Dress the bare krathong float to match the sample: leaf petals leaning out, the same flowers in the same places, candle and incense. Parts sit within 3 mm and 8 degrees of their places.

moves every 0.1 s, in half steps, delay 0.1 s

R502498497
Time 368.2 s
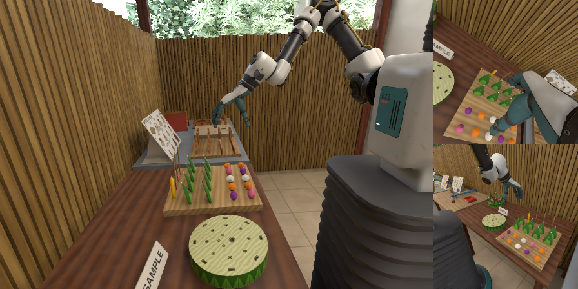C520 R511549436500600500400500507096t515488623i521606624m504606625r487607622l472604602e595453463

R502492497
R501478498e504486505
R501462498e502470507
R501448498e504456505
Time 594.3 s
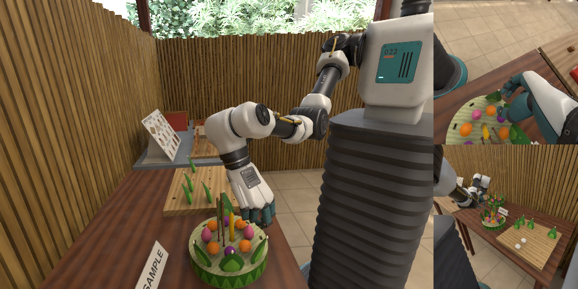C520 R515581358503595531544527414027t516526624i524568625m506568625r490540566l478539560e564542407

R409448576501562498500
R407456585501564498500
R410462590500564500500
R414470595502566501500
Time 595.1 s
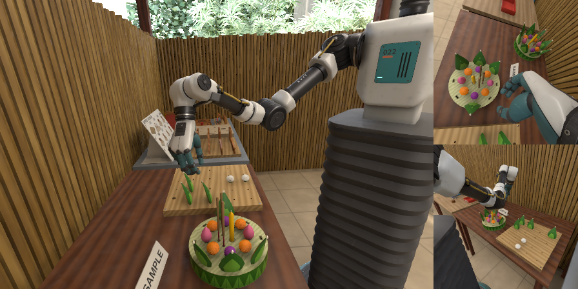C520 R479568398529595516455528415027t516526624i524568625m506568625r490540566l478539560e543541441

R436498615500568500500
R442506617502568501500
R450514618502566501500
R455526617500564500500
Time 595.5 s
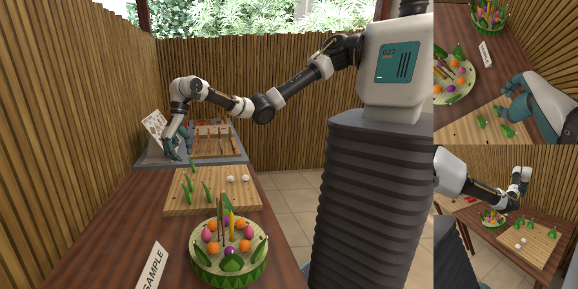C520 R465570422533594500420528448027t516526624i524568625m506568625r490540566l478539560e541540461

R463538613500560500500
R471552604502554501500
R480564591502546501500
R488570571500536503500
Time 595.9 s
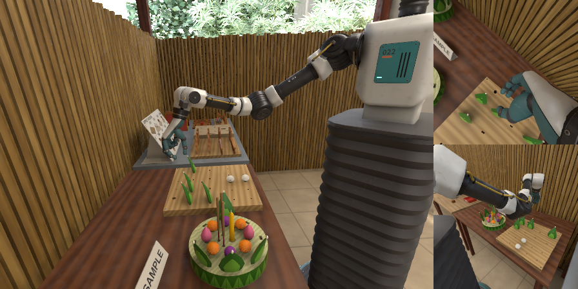C520 R458581444531594488406529483027t516526624i524568625m506568625r490540566l478539560e544539475

R496568548500524503500
R502560527500514500500
R506548512500506500500
R506534505502502501500
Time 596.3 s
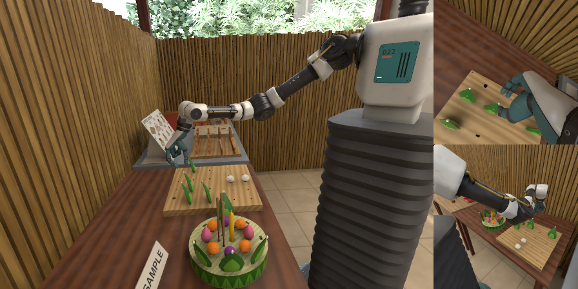C520 R457595451529594483404528495027t516526624i524568625m506568625r490540566l478539560e547542477

R507522500
R507512500
hold
hold
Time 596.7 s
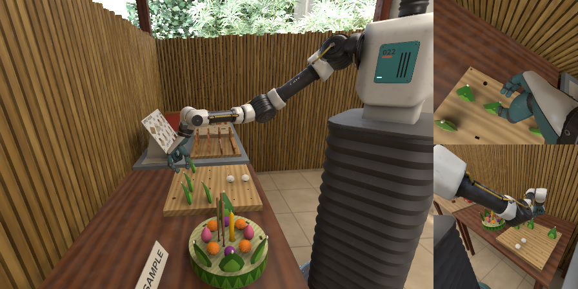C520 R458599452528595484404528495027t516526624i524568625m506568625r490540566l478539560e548543477

hold
hold
hold
R502494497
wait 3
R506500499
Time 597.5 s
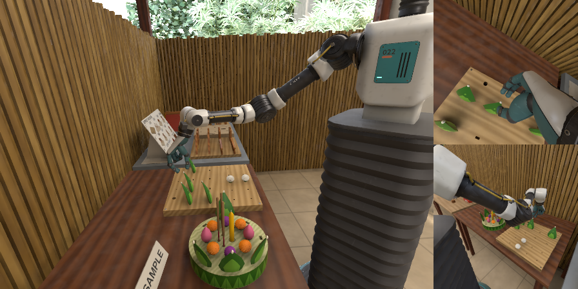C520 R458598451528595484404528495027t516526624i524568625m506568625r490540566l478539560e548543477

R507508500
R513520500
R516530499
R517538501
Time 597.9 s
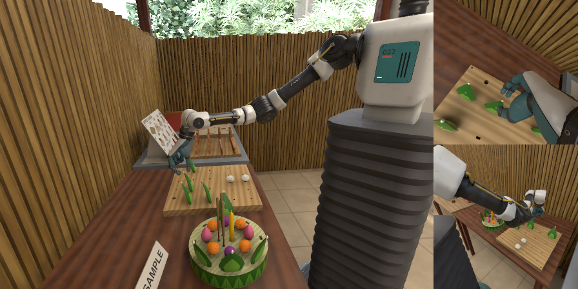C520 R460603451528595484404528495027t516526624i524568625m506568625r490540566l478539560e549545477

R517540501
R516536499
R514530501t499505500i500495500m500495500
R510518500
